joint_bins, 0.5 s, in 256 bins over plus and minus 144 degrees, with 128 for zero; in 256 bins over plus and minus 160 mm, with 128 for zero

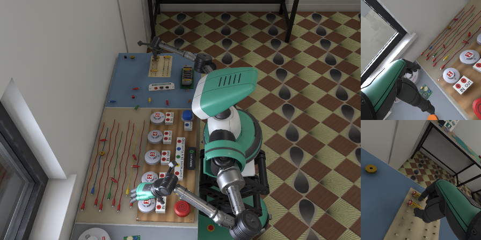R joints 52 71 -29 54 38 -75 69, 463 -761 39, 8 1 -100, 0 -100 -1, 9, tips 15 30 124, 15 64 125, 6 43 74, -10 40 66, -21 40 59. L joints 101 110 -61 128 105 -78 7, 359 375 245, 0 0 -100, -97 26 0, 96, tips 15 12 123, 21 -106 124, 4 -106 125, -13 -107 122, -28 -104 102. Torso joints 219. Base. Camera 144 1052 1563, 6 -64 -77, -100 -6 -4

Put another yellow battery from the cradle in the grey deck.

127 127 128 127 127 130 129 24 128 128 128 128 128 128 128 128 128 128 128 128 128 128 128 128 128 128 128 128 128 128 255 128 128 128 128 128 128 128 128 128 128 128 128 128 128 128 128 128 128 128
